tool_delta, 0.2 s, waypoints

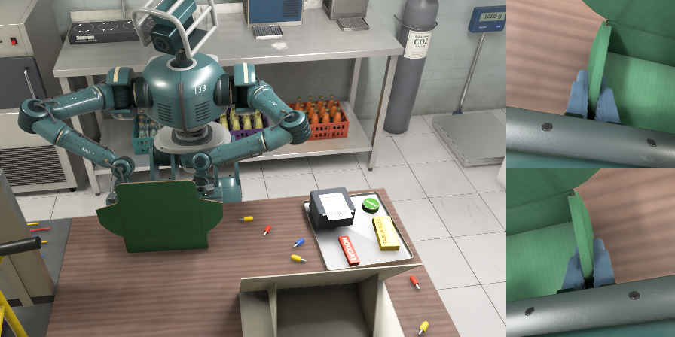R -390 1091 991, 4 86 -51, -100 0 -7, 8. L -150 1085 1012, 4 85 -53, -100 0 -7, 8. Base. Camera 1132, 0 64 77, 100 0 0

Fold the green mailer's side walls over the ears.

R500501500500500500492 L500499500500500500492 B501512500
